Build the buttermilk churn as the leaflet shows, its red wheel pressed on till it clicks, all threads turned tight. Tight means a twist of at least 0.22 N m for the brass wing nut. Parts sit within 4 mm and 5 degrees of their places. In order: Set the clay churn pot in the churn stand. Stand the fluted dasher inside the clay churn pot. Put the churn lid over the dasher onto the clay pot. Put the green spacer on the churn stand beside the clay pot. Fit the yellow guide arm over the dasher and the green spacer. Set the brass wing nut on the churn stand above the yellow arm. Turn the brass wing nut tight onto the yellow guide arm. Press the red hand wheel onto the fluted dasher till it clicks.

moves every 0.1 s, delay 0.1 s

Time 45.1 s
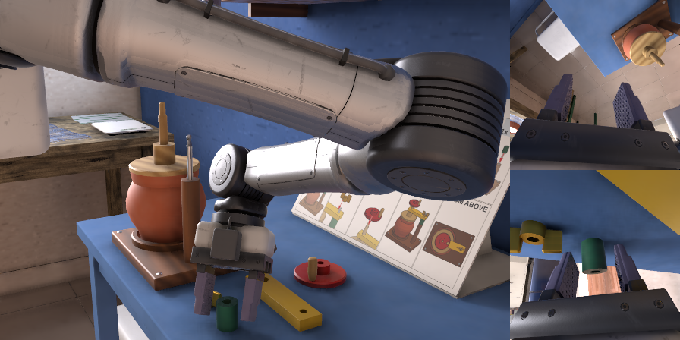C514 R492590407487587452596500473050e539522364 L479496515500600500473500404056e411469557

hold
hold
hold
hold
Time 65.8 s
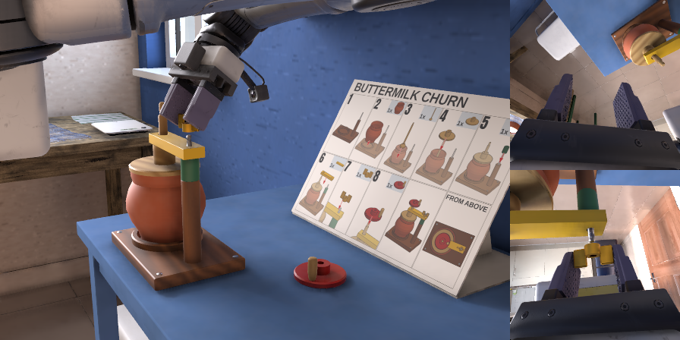C514 R475536448460582460570500429045e537485398 L479496516500600500473500404056e411469557

R500502500
R500504500
R500505500
R500507500
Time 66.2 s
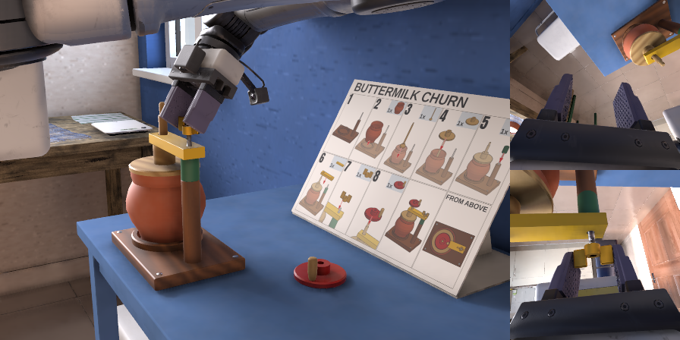C514 R476537448460582460570500429045e537486398 L479496516500600500473500404056e411469557

R500507500
R500505500
R500503500
R500502500
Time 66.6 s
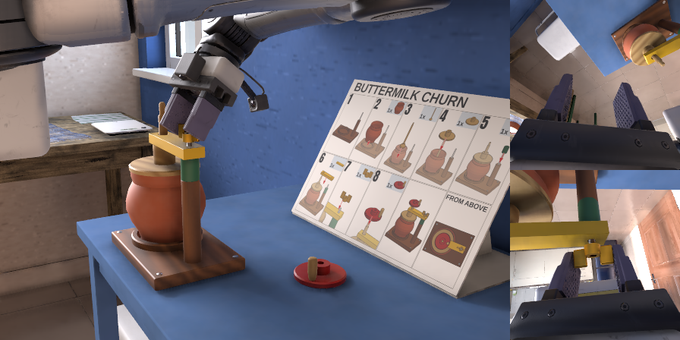C514 R475540448460582460570500429045e538487398 L479496516500600500473500404056e411469557

hold
hold
R500500500500501500517
hold
R500500500500500500500
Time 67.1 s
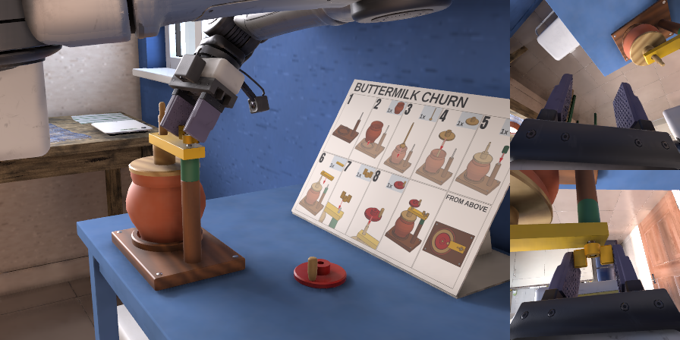C514 R476540447459582460570500429045e538488398 L479496516500600500473500404056e411469557

hold
hold
hold
hold
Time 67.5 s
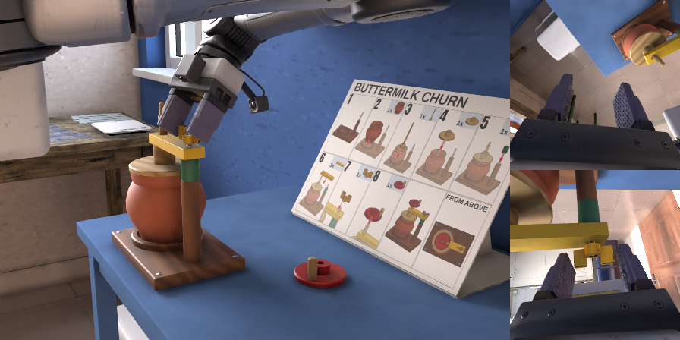C514 R476540447459582460570500429062e538488398 L479496516500600500473500404056e411469557

hold
R501497501
R502492502
R507491503
R514493505
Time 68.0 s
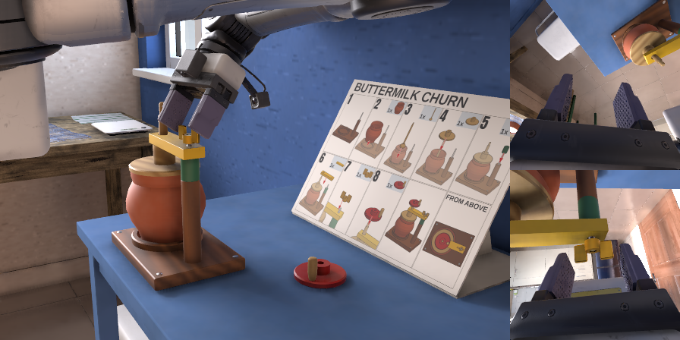C514 R476538448459582460570500429062e538487398 L479496516500600500473500404056e411469557

R520495500
R523497490e506497481
R520500481e507495475
R512501476
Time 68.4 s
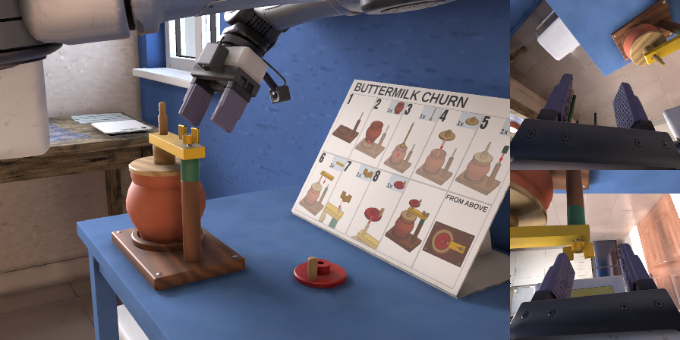C514 R485536446459582460570500429062e539486393 L479496516500600500473500404056e411469557

R501500477
R491500480
R484500488
R478501495
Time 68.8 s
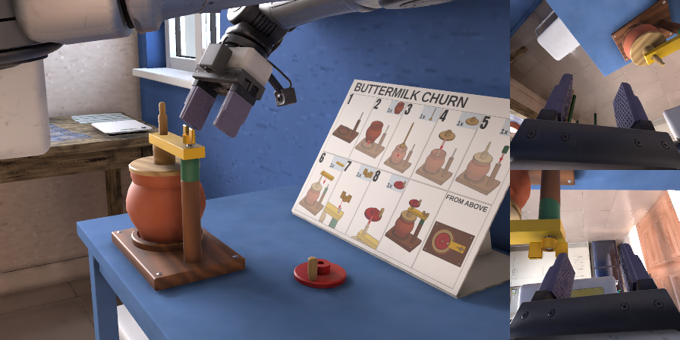C514 R485536437459582461570500428062e541484384 L479496516500600500473500404056e411469557

R477502505
R482503516
R493501522
R505501522
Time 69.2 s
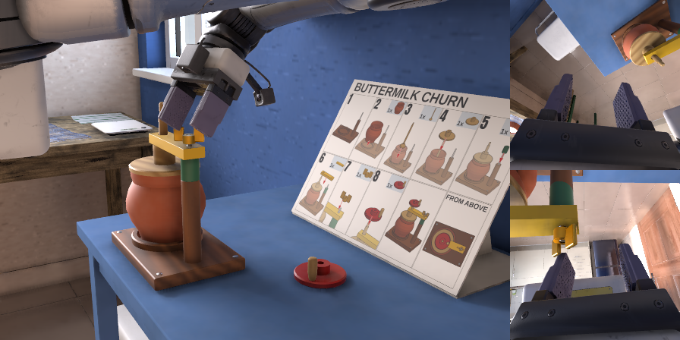C514 R477536441459582460570500429062e540485390 L479496515500600500473500404056e411469557

R515501516
R521501507
R522500496
R517500485
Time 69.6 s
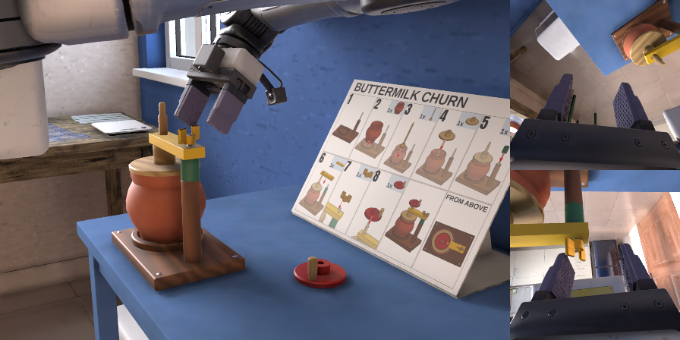C514 R484536446459582460570500429062e539486393 L479496516500600500473500404056e411469557

R507500479e505495478
R496501477
R486501483
R479502491
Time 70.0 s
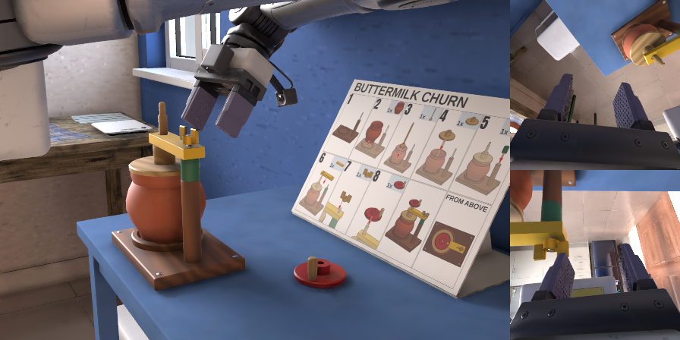C514 R485536438459582461570500428062e541485385 L479496516500600500473500404056e411469557

R477503501
R479503512
R489501520
R501500523
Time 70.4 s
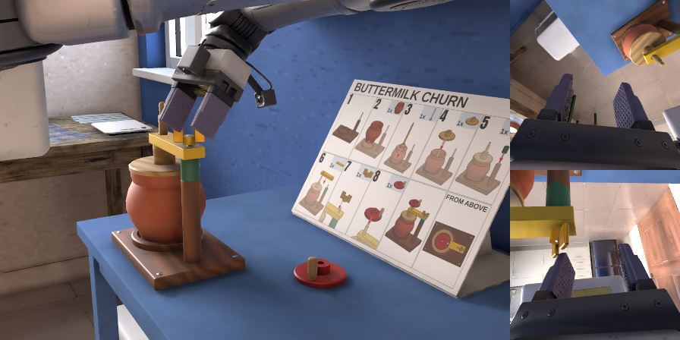C514 R477536440459582460570500429061e540485389 L479496515500600500473500404056e411469557

R511500518
R519501510
R522501500
R519500489
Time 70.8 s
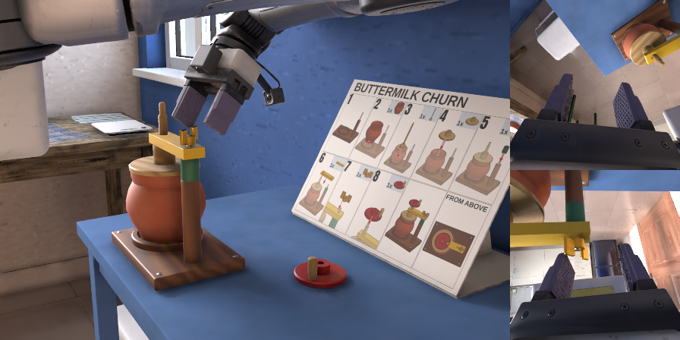C514 R483537446459582460570500429062e539486393 L479496516500600500473500404056e411469557

R511500482
R501501477
R490501480e502497489
R481501487e500496499
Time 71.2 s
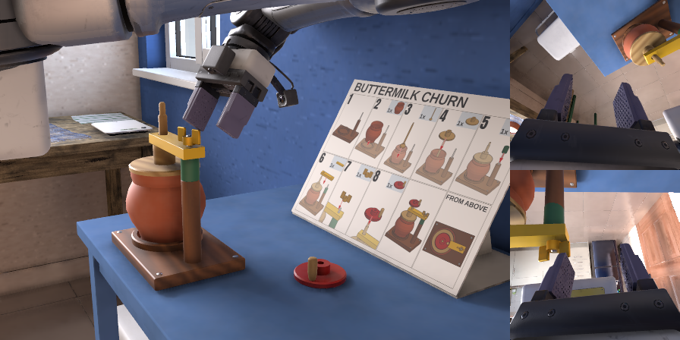C514 R486536438459582461570501428062e541486385 L479496516500600500473500404056e411469557

R477502497e498497510
R477503507
R484503516
R495501522
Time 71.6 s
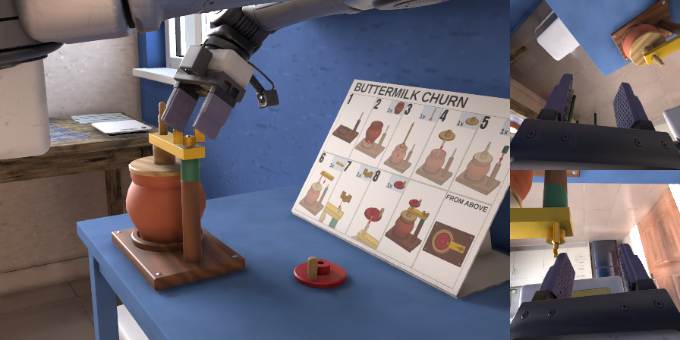C514 R478537439459582460570500429061e540485388 L479496515500600500473500404056e411469557

R507501521
R517501514
R521501504
R521500493
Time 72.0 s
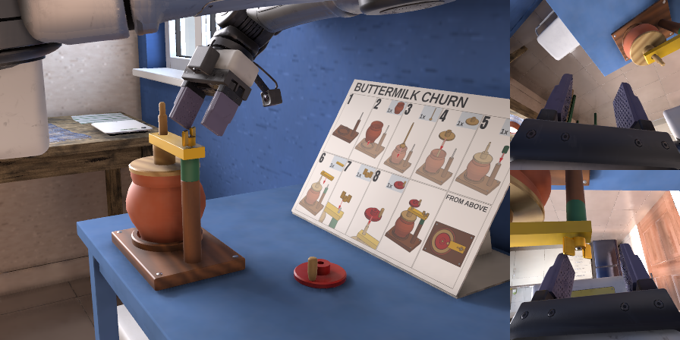C514 R482537446459582460570500429062e539486394 L479496516500600500473500404056e411469557

R515500484
R505500478
R494501478
R484501484
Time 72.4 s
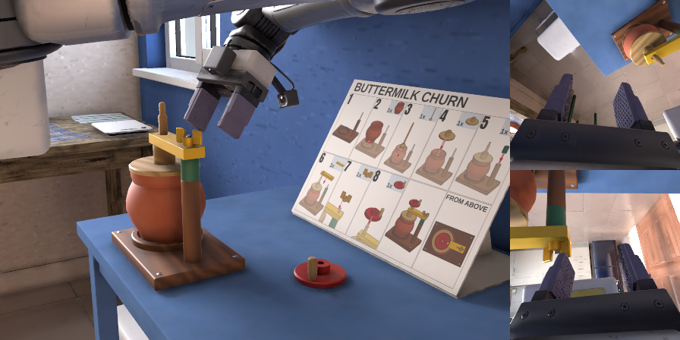C514 R486537439459582460570500429062e541486386 L479496516500600500473500404056e411469557

R478502493
R476503504
R481503514e494498524
R491501521
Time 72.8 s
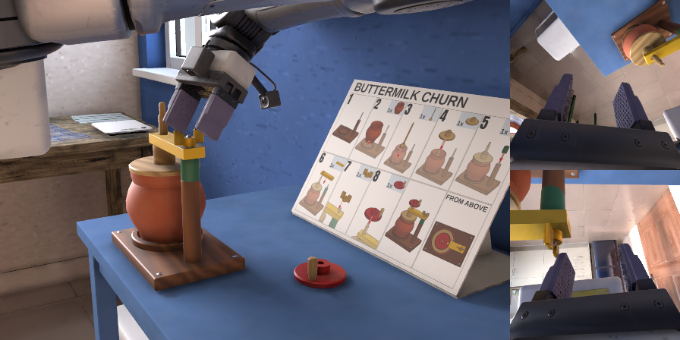C514 R478537438459582460570500428061e541486387 L479496515500600500473500404056e411469557

R503500521
R514501517
R519501508
R520501496
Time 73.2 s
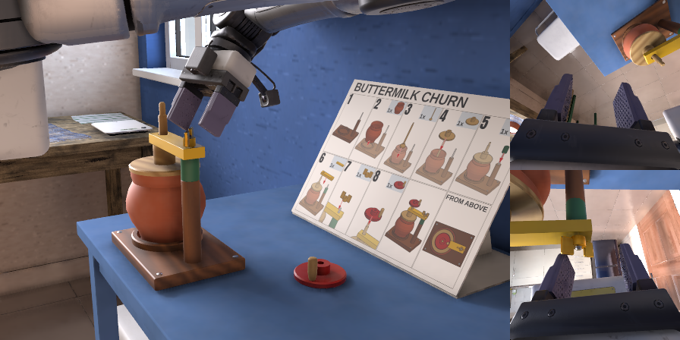C514 R481537446459582460570500429062e539486394 L479496515500600500473500404056e411469557

R516500491
R508500494
hold
hold
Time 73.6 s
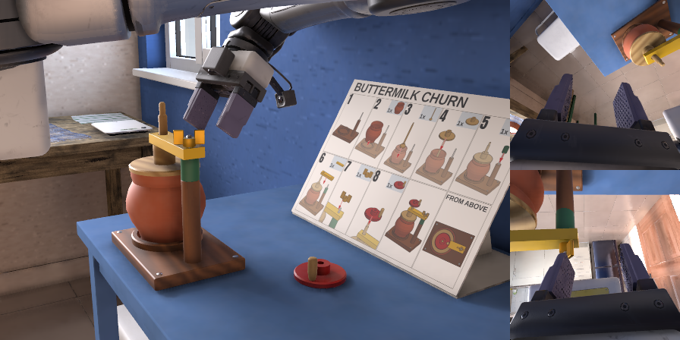C514 R486537444459582460570500429062e540486390 L479496516500600500473500404056e411469557

R500496500501498499500
R499492501503494497496
R496494503507486494500
R493500505512479491500
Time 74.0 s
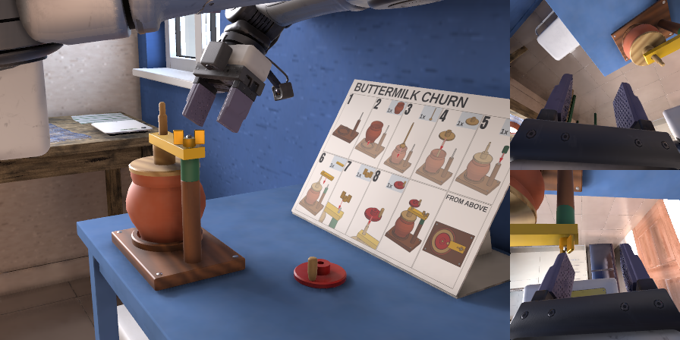C514 R486535444465585460575500434062e540484390 L479496515500600500473500404056e411469557

R492502506517474490500
R491503507519472491500e495489510
R491503507519471492500
R490503508520471494500
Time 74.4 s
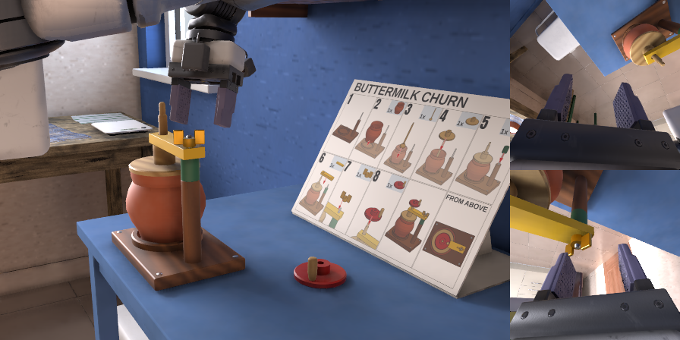C514 R482536447491596475595501469058e538480395 L479496515500600500473500404056e411469557

R490507508519475497500
R491512506515479499500
R495515503509488500500
R499515502503496501472
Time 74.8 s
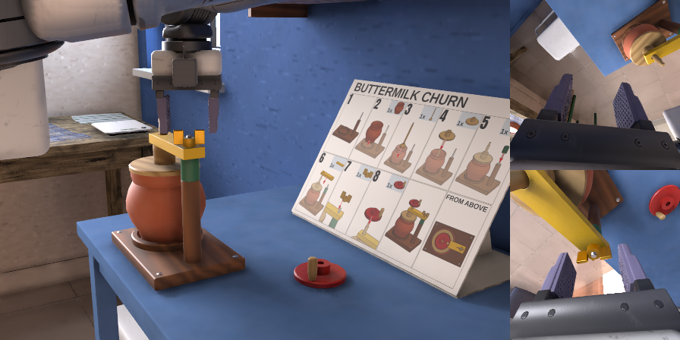C514 R478540450500600499600500504058e538482396 L479496515500600500473500404056e411469557

R500510501
hold
hold
hold
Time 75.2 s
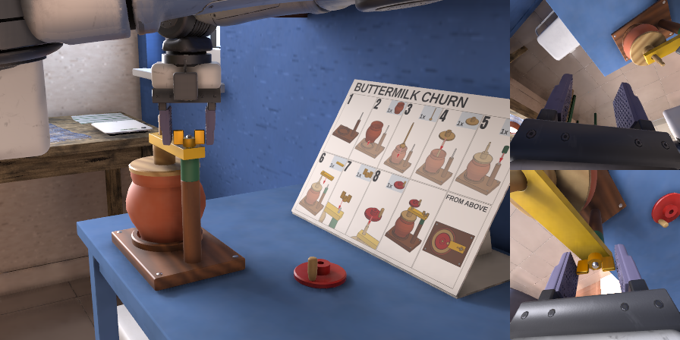C514 R478543450500600500600500505046e538485396 L479496516500600500473500404056e411469557

hold
hold
hold
R500500499500514500500
R500500499500528500500
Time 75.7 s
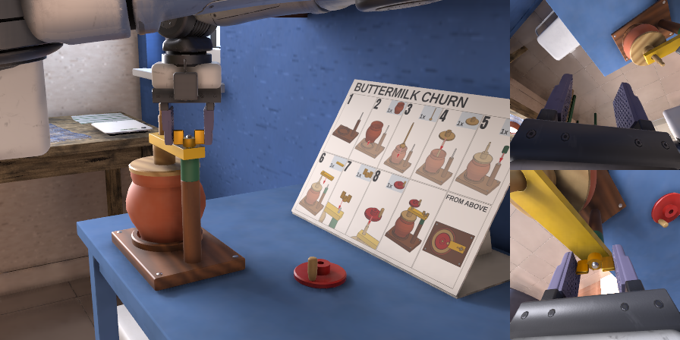C514 R478543450500600500600500503045e538485396 L479496516500600500473500404056e411469557

R500500499500533500500
R500500499500531500500
R500500499500527500500e499497501
R500500500500523500500
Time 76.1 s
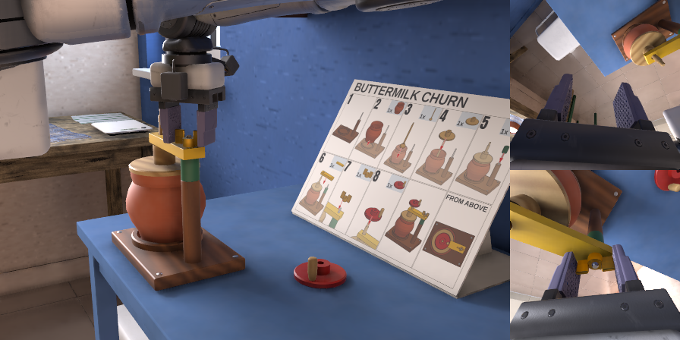C514 R478543450500600500590500457045e538485396 L479496516500600500473500404056e411469557

R500500500500518500500
R500500500500514500500
R500500500500509500500
hold
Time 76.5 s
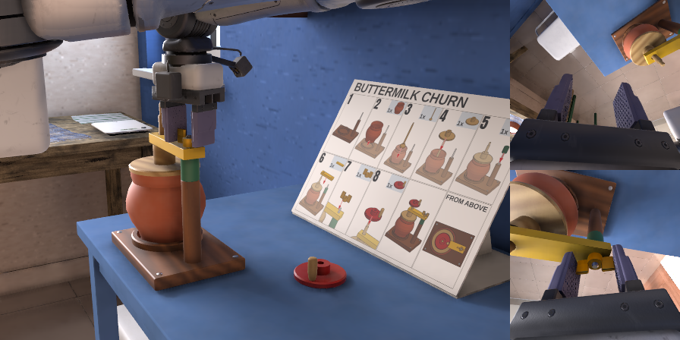C514 R478543450500600500578500437045e538484396 L479496516500600500473500404056e411468557

hold
R499500500500502500511
hold
hold
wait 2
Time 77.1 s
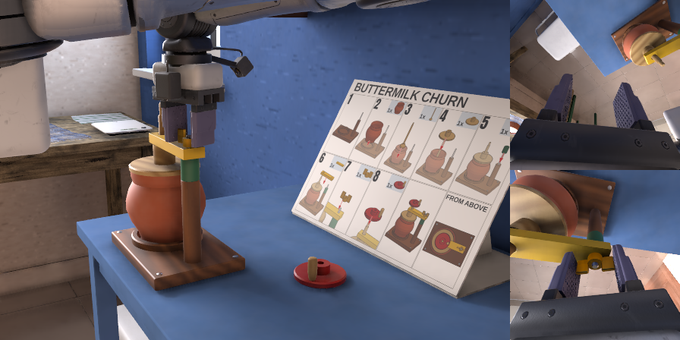C514 R478543450500600500577500436045e538484396 L479496516500600500473500404056e411468557

hold
R501498500
R501493500
R501486499
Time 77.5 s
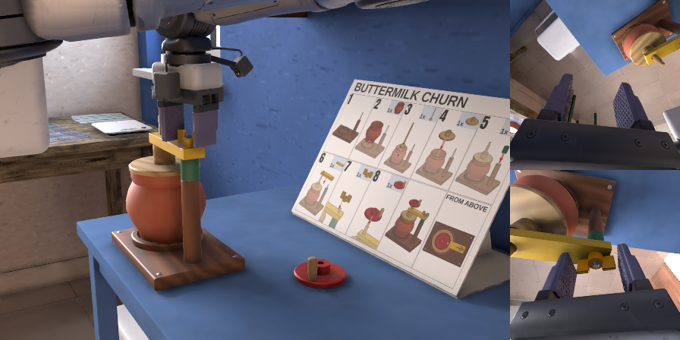C514 R478543450500600500576500435056e538484396 L479496516500600500473500404056e411468557

R506479499
R515477499500499500496
R529488497
R540502496500498500500
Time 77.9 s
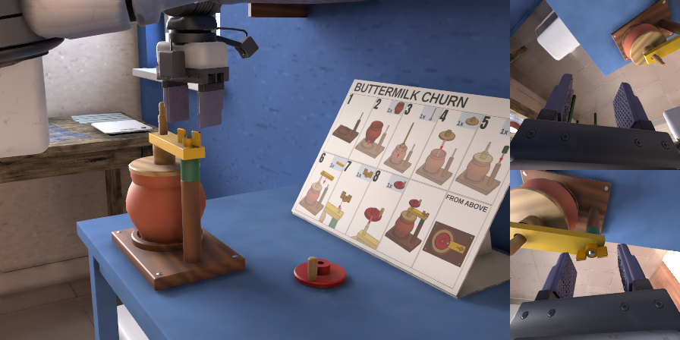C514 R481535450500600500576500436056e539479392 L479496516500600500473500404056e411468557

R546513495500497500500
R547520495500496500500e506512469
R545527495500495500500e505515472
R543530496500494499500
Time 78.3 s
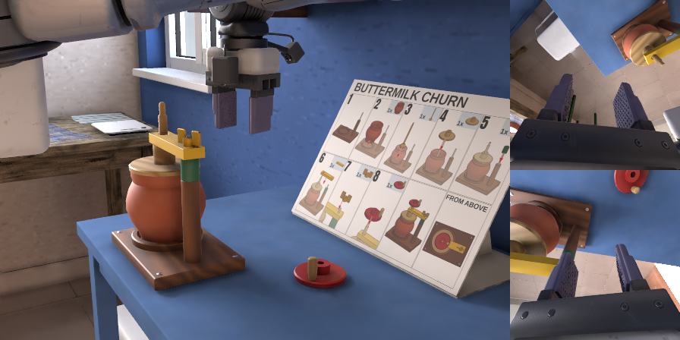C514 R500540448499600500579501439052e542484378 L479496516500600500473500404056e411469557

R539535496500494499500
R536539497500494500500
R531543497500495500500
R525546498500496499500
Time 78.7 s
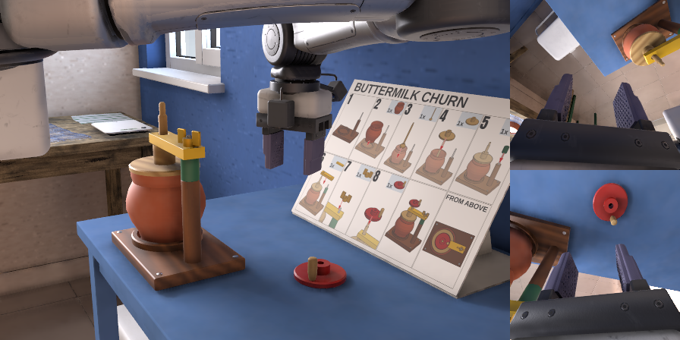C514 R518555446499600500584500446052e543493370 L479496516500600500473500404056e411469557

R517547498500497499500e499523501
R511544499500497500500e499519501
R506533500
R502521500
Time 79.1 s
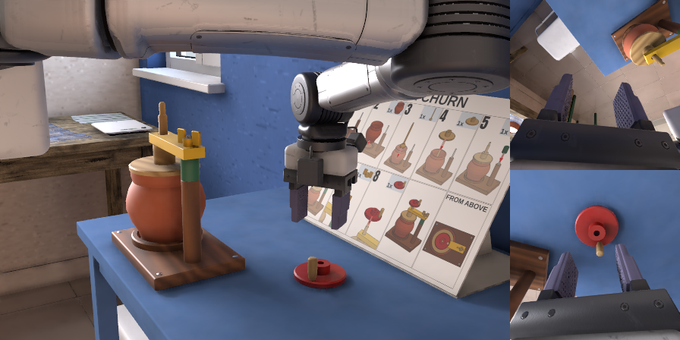C514 R526575445500600500587500451052e543503369 L479496516500600500473500404056e411469557

R500510500
hold
hold
hold
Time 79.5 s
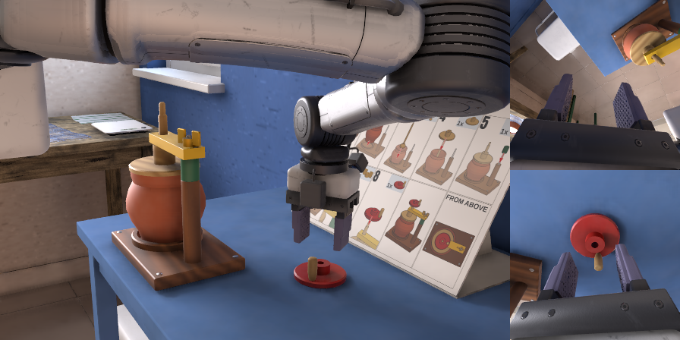C514 R527581445500600500587500451052e543507370 L479496516500600500473500404056e411469557

R500505501
R500512501
R499519500
R499523500
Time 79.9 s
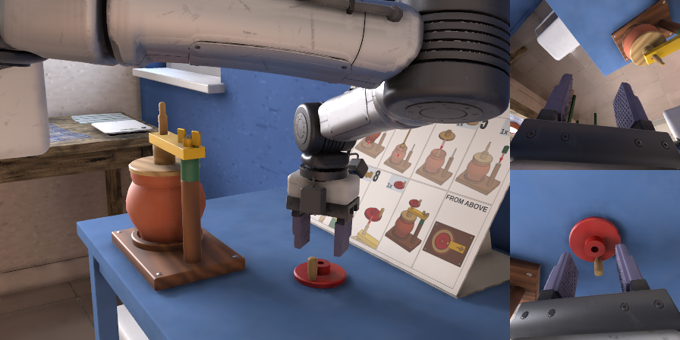C514 R527584445500600500587500451052e542508370 L479496516500600500473500404056e411469557

R500521500
R500514500
R500506500
R500502500
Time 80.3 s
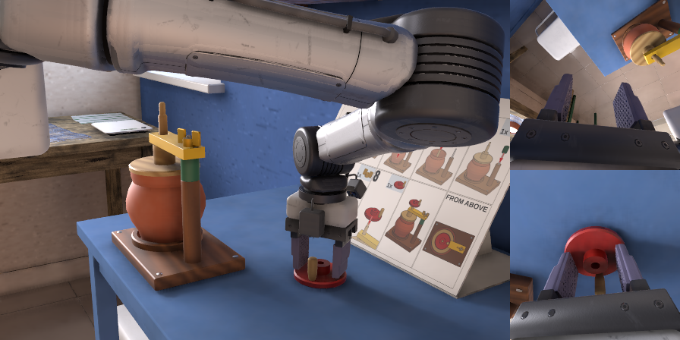C514 R527592445500600500587500451052e542513371 L479496516500600500473500404056e411469557

hold
R500500500500499500463
hold
hold
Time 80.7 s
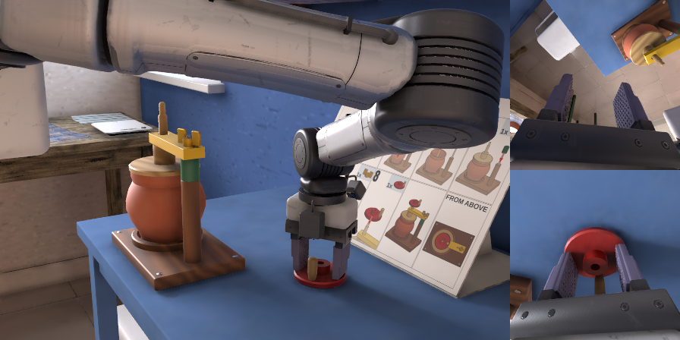C514 R527592445500600500588500452052e541514371 L479496516500600500473500404056e411469557

hold
hold
hold
hold
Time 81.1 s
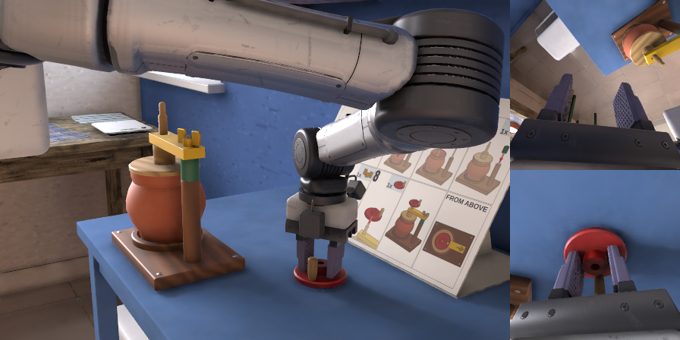C514 R527592445500600500588500452030e541514371 L479496516500600500473500404056e411469557

hold
hold
hold
R500493500
R499484501
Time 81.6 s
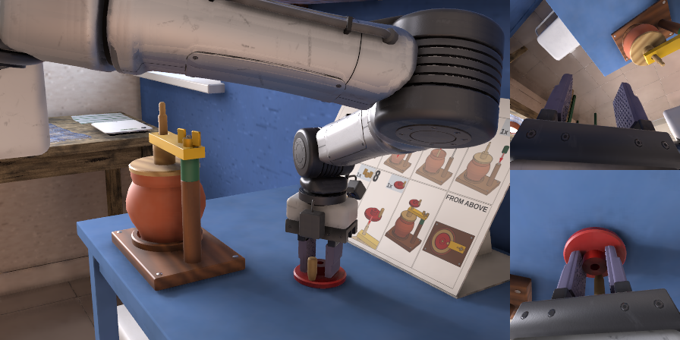C514 R527592445500600500588500452029e541514371 L479496516500600500473500404056e411469557

R493472504500498500500
R484463507500495500500e503479505
R477458510500492500500e503474510
R473457512500490500500e501475516
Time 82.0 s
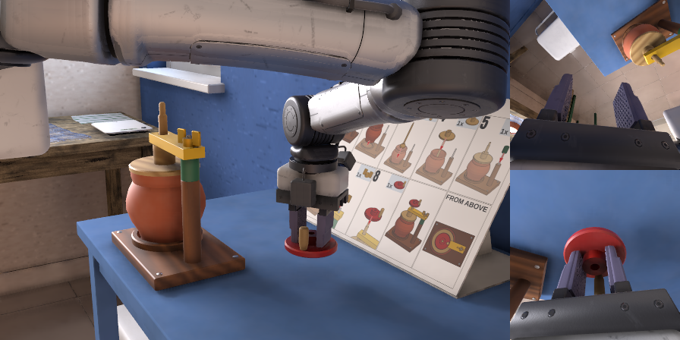C514 R522578447500600500590500457029e542508372 L479496516500600500473500404056e411469557

R470457513500487500500
R470458513500484500500
R469460514500481500500
R468460514500478500500
